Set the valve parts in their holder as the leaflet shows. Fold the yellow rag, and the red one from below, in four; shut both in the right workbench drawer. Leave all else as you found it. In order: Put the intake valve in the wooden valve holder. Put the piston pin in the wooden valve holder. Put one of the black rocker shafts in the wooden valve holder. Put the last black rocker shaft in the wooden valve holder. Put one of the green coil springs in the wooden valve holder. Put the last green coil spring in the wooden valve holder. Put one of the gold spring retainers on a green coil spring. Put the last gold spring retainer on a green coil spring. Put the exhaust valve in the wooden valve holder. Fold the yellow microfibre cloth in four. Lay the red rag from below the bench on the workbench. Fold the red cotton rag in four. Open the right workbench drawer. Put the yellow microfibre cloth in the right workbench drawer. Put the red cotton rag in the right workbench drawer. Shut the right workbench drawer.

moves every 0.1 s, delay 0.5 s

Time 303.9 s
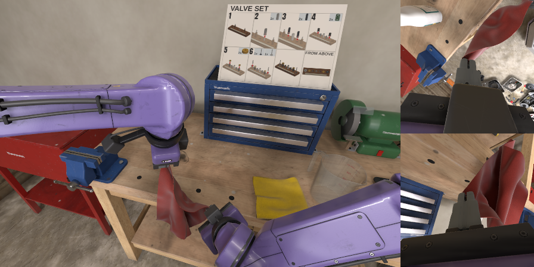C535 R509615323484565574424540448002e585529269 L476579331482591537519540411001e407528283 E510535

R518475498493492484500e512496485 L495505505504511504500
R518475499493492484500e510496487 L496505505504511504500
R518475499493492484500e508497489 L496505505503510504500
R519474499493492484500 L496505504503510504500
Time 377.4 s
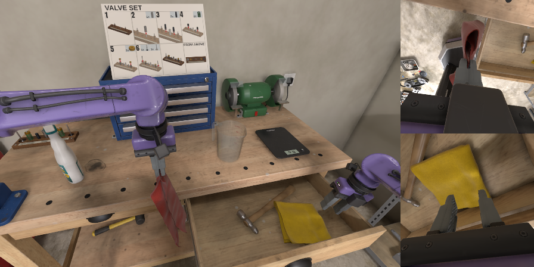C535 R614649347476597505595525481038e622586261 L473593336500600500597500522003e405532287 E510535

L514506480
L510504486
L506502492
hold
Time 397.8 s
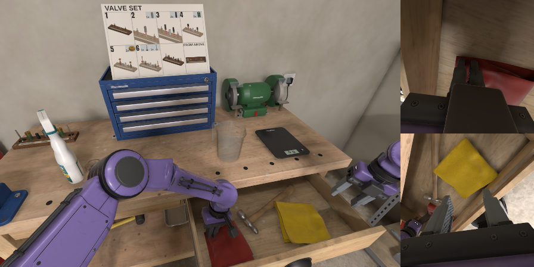C535 R612625340477596515582527449051e628576249 L509675336485598490594518528009e459568312 E510535

hold
L500494500e496496500
L501486499500499500500e495492500
L501476499e493484499
Re500504500 L502469498501499500500e493479498
L503465497502501498500
L505464495503502497500
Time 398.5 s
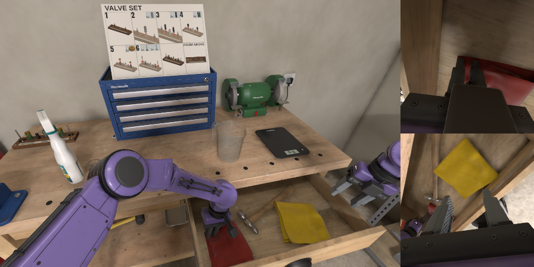C535 R612625341477596515582527449051e628576249 L509675337485598490594518528013e459568312 E510535

L507464492504504495500
L509464491505505494500
L510464490505506494500e486472492
L510465489505506493500
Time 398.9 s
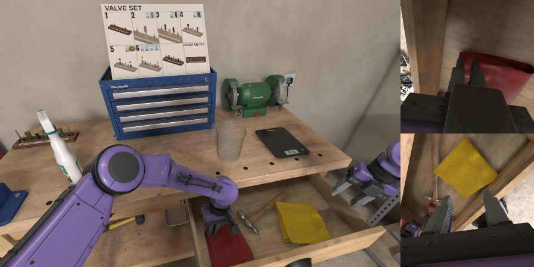C535 R612625341477596515582527449051e628577249 L509668336485598490594517529013e457562311 E510535

L509468490505506494500
L508472491504505494500
L506479494503504496500
L505485495502503497500
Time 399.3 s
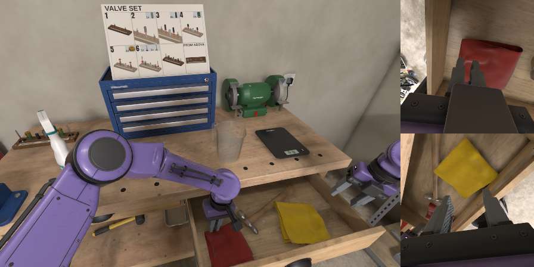C535 R612625341477596515582527449051e628577249 L511658334489599495596512526013e454554310 E510535

L503491497
hold
hold
hold
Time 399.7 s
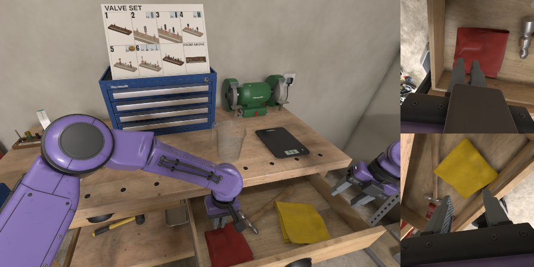C535 R612625341477596515582527449051e628577249 L514646331497600502598503520013e450546307 E510535

L505499497502502500500
L511498492503504500500
L519496486506508500500e515494494
L525495481507511501500e520493492
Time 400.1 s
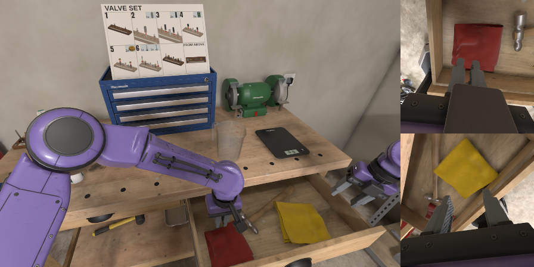C535 R612625341477596515582527449051e628577249 L516642330499600504598500518013e449543305 E510535

L530494478508512501500e524492489
L531494477508513500500e527492487
L529495478508512500500e525492487
L525495481507511500500e521493488
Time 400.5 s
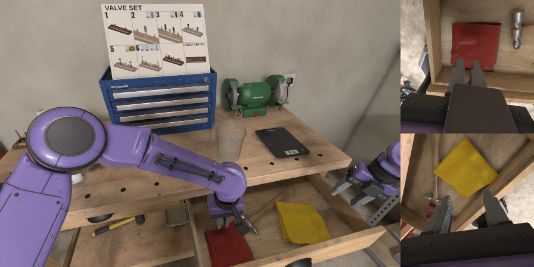C535 R612625341477596515582527449051e629577249 L519642328499600506599500514013e451542304 E510535

L519496485506508500500e517496491
L514497489504506500500
L508498494
hold
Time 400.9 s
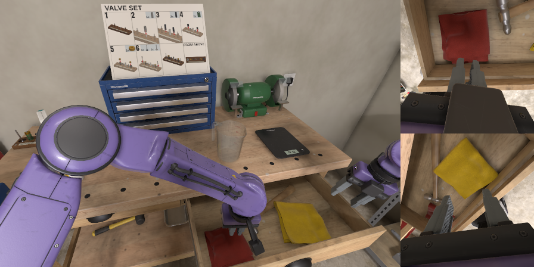C535 R612625341477596515582527449051e628577249 L527640322500599514600500501013e457540302 E510535

hold
hold
hold
L500500499e491512512
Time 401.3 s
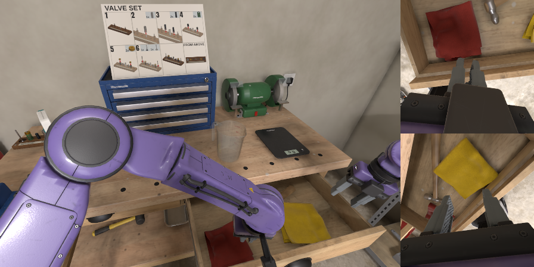C535 R612625341477596515582527449051e628577249 L533639317501598521600500492013e463538298 E510535

Le483526523
Le477539531
R499500500 Le476546531
Le478551528
Le481553523
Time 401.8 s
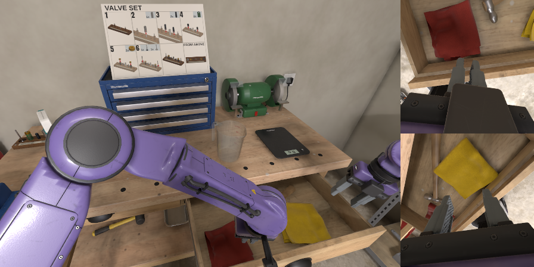C535 R612625341477596515582527449051e628577249 L534639316501598521600500491013e463538299 E510535

Le483557519
Le487558514
Le489561510
Re500499500 Le492562505
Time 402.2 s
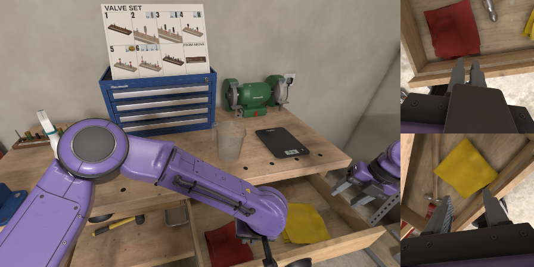C535 R612625340477596515582527449051e629577248 L534639316502598521600500491013e458548306 E510535

Le496563500
Le499563495
L501501499501500500500e502555492
L504501494503500500500e506539492
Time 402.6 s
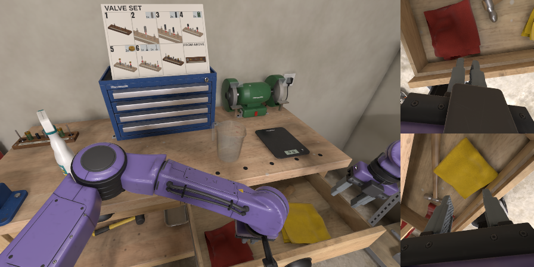C535 R612625340477596515582527449051e628577248 L534639316502598521600500491013e451571314 E510535

L508501487505501499500
L513502478508502499500
L518503471510503499500
L520503466511504499500e526496495
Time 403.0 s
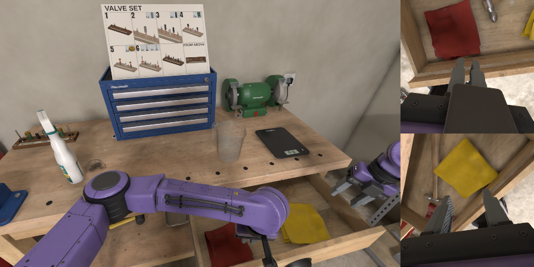C535 R612625340477596515582527449051e628577248 L534639316502598521600500491013e450587314 E510535

L521504465512504498500e528498493
L520506466512504498500e527500492
L518510470512503498500e527501491
L514518477513502498500e524505490
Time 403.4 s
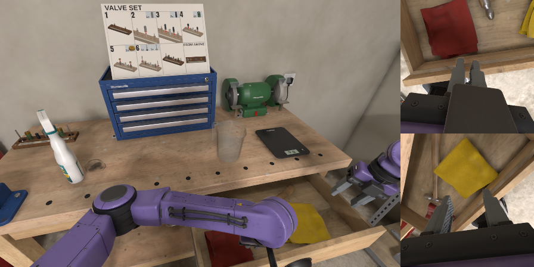C535 R612625340477596515582527449051e629577248 L537639312503596526600500490013e452596312 E510535

L510526484514501497500e519509490
L507533491515501497500e513518489
L504537495516501497500e510523488
L503539497516501497500e511523487
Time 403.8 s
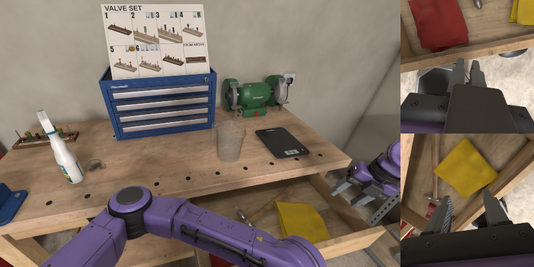C535 R612625340477596515582527449051e628577249 L544642300506591541599500485013e463595309 E510535

L502538500516500497500e511519487
L501534503515500497500e508516489
L499529508513500498500e504517490
L498522508510501498500e498518492
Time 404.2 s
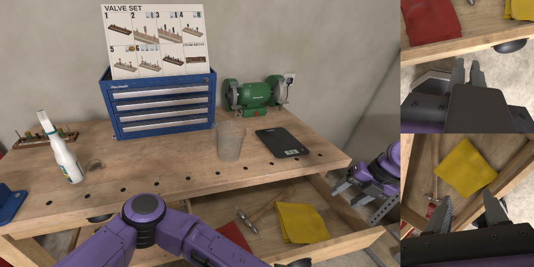C535 R612625340477596515582527449051e628577249 L547651296509583555599500484013e469600306 E510535

L497515508507500499500e496516494
L498508505504500499500e496510497
hold
hold
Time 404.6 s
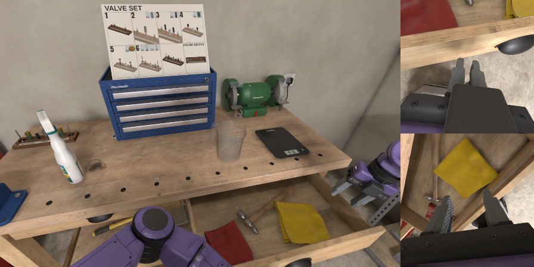C535 R612625340477596515582527449051e628577249 L548662296511573567599500485013e471604303 E510535

hold
L500500501501500500500e498504499
L499500502e496507498
L499501504e494509498
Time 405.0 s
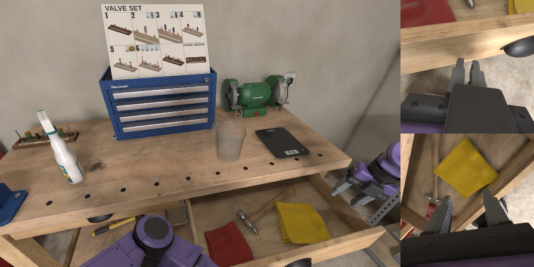C535 R612625340477596515582527449051e629577248 L547667298512567573599500484013e471610300 E510535

L498500507502500500500e493508499
L498500510e493505501
L497500512503500499500
L496501515504500499500
L495501520505500499500
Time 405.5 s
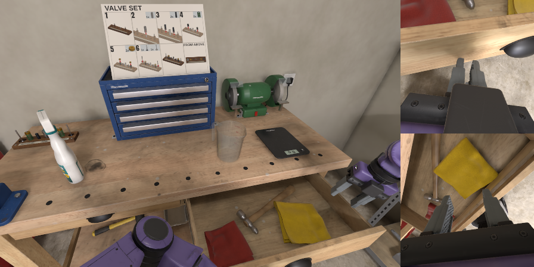C535 R612625340477596515582527449051e628577249 L547667299512567574599500484013e470612300 E510535

L494501523505500499500
L494502525505500500500
L493502527506500499500
L493502529507500499500
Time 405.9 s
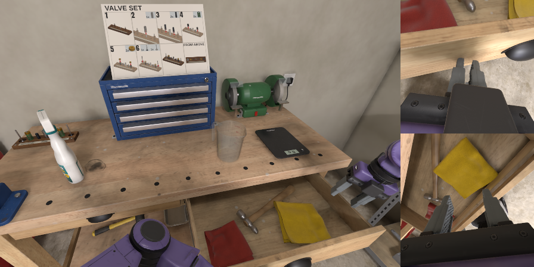C535 R612625341477596515582527449051e628577249 L547667301512565575599500484013e468613300 E510535

L493503531507500499500
L492503533507500499500e492494506
L491503535507499499500
L491503536507499499500
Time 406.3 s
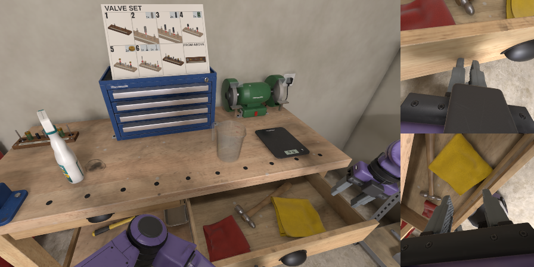C535 R612625341477596515582527449051e628577249 L545667308513561578599500484013e466610303 E510535

L491503537508500499500
L491504537508500499500
L491504538509500499500
L490504539509499499500
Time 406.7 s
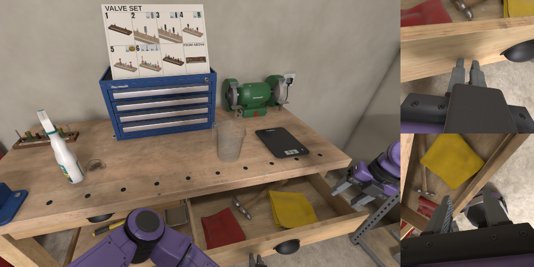C535 R612625341477596515582527449051e629577249 L543667316514555583599500484013e465608304 E510535

L490503539509500498500
L491503538509500498500
L491503538509500498500
L491503537509500499500
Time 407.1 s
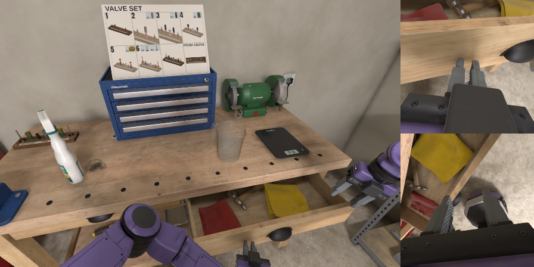C535 R612625341477596515582527449051e628577249 L541668327514547587599500484012e462606306 E510535

L491503537508500499500
L491503536508500498500
L491503535507499498500
L492503533506499498500
